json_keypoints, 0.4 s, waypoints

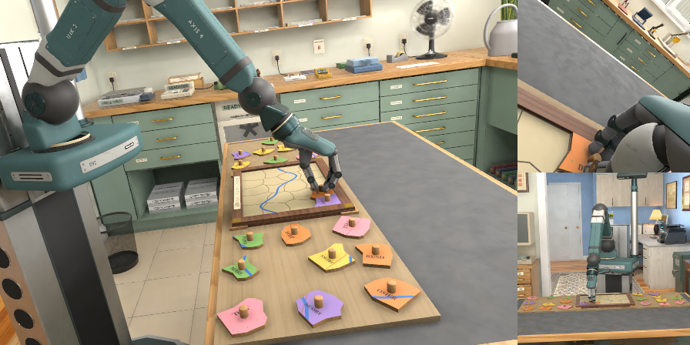R 634 104 39, 0 3 -100, 99 11 0, 7, tips 16 35 125, 24 58 126, 7 57 125. Camera 814 -698 377, -35 87 -34, 94 33 -12
{"arm": {"points": [634.6, 100.7, 158.8, 620.4, 102.6, 38.9, 647.7, 105.7, 38.8], "thumb": [15.7, 35.1, 124.7], "index": [24.1, 58.2, 125.6], "middle": [6.6, 56.8, 125.2]}}

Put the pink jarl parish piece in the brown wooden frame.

{"arm": {"points": [632.1, 68.7, 184.1, 614.6, 69.9, 64.2, 648.3, 73.5, 64.1], "thumb": [15.7, 32.2, 124.8], "index": [24.0, 60.7, 125.6], "middle": [6.6, 60.8, 125.3]}}
